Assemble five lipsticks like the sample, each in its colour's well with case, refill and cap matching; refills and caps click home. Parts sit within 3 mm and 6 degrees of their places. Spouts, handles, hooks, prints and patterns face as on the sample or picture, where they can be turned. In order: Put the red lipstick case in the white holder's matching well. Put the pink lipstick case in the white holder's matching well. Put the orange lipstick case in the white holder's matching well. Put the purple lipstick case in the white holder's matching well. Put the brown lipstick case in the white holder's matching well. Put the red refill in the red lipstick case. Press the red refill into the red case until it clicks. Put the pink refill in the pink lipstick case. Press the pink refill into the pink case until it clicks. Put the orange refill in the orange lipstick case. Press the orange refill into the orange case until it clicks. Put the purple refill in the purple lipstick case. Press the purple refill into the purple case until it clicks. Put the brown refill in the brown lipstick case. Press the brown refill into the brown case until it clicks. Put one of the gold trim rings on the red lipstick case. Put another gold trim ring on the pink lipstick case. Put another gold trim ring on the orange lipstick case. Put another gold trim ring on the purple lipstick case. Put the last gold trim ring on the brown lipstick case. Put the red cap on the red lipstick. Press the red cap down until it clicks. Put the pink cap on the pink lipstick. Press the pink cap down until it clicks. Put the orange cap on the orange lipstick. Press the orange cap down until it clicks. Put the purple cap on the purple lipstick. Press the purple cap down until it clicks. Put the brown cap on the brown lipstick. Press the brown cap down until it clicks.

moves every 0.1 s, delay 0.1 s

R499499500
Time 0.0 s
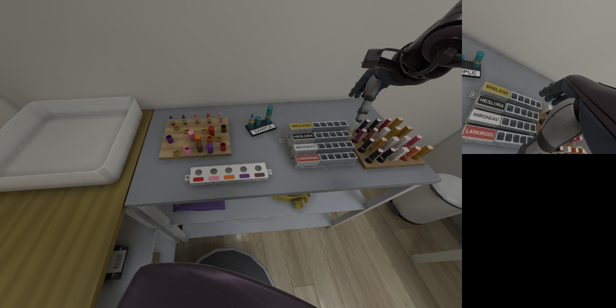C553 R574562333500600500532500595081t513490603i518589604m503590605r489590602l476588586e602519252 E518553

B500500503
B500500511
R498500499 B500500523
B500500535
B500500546
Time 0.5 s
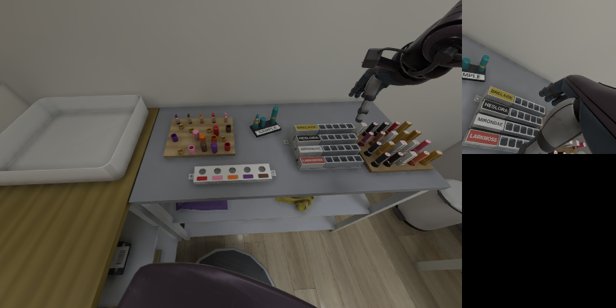C553 R573562333500600500532500595081t513490603i518589604m503590605r489590602l476588586e602519251 E518553

B500500556
B500500564
B500500571
B500500575
B500500578
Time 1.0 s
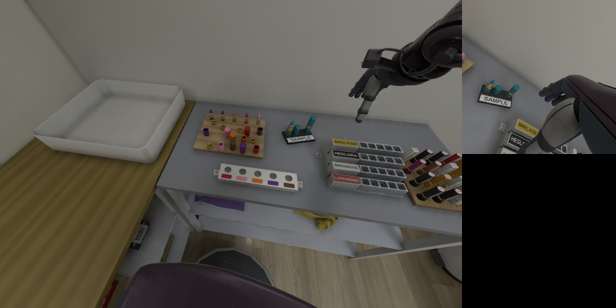C553 R573562333500600500532500595081t513490603i518589604m503590605r489590602l476588586e603519249 E518553

B500500580
B500500580
B500500578
B500500573
B500500567
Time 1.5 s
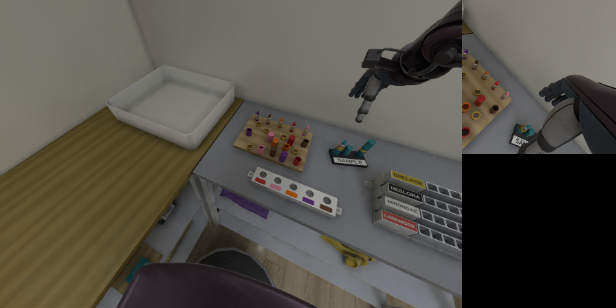C553 R574562333500600500532500595081t513490603i518589604m503590605r489590602l476588586e603519249 E518553

B500500561
B500500552
B500500542
B500500532
B500500520
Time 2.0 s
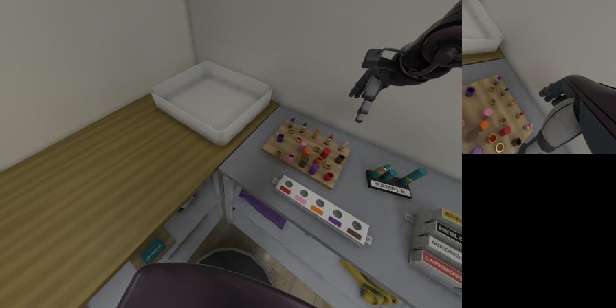C553 R574562333500600500532500595081t513490603i518589604m503590605r489590602l476588586e603519251 E518553

hold
hold
hold
B500500501
Ri501500500r500493501l500499501
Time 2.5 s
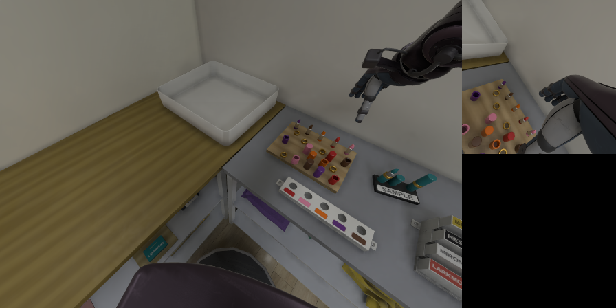C553 R574562333500600500532500595081t513490603i518589604m503590605r489590602l476588586e602519252 E518553

Rm501500500r500468497l501483506
Ri502500500m502500500r501447475l505456499
Rr502455458l506448476
Rr501478462l504466460
Rl501490468
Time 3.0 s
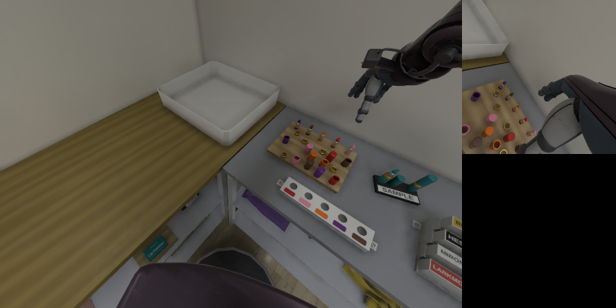C553 R574562333500600500532500595081t513490603i520589604m505590605r491534570l482536575e602519252 E518553

Rl500501485
Rr501500498l500500496
Rr500500496l500499498
R495501499500501503500
R490502498500502508500
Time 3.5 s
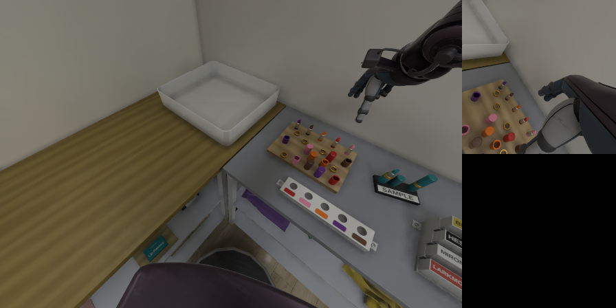C553 R573562333500600500532500595081t513489603i520589604m505590605r492533557l482533551e602519252 E518553

R483504497499504515500e502502498
R477504496499506522500e502502497
R471503495498509529500e503503496
R466500494496512535500e505505494
R462495495494516541500e505506495
